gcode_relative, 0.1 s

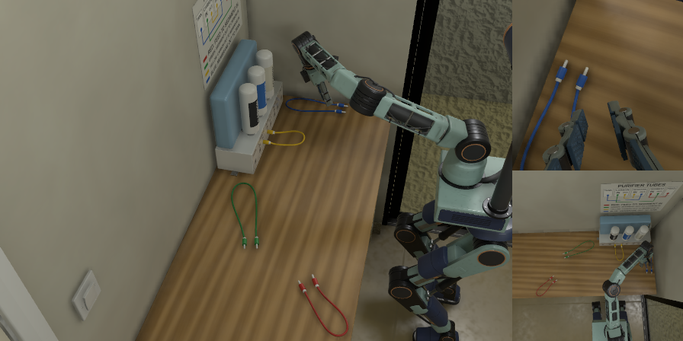R 539 -272 113, -27 -18 -94, -55 84 0, 30. Base. Camera 265 1442 1472, 23 -67 -71, -96 -26 -6

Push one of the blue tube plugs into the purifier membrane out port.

G91 G1 X-5.8 Y-8.8 Z-0.1 A-0.1 B-0.1 C-6.5 S29.8
